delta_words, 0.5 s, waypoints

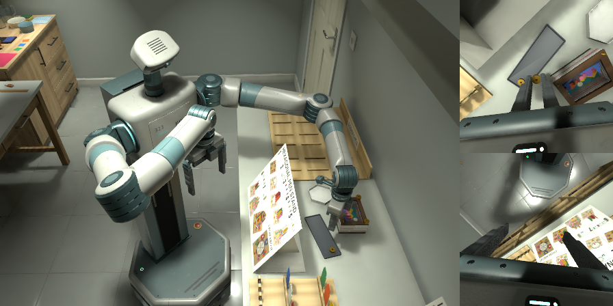R -98 891 861, 0 100 0, 71 0 71, 128. L 361 1139 854, 0 100 0, 50 0 87, 20. Base. Camera 1227, -2 67 75, 100 3 0

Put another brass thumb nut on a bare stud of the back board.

R right 0 tipaway 0 L right 28 up 16 away 29 ccw 63 close 3 B500500500
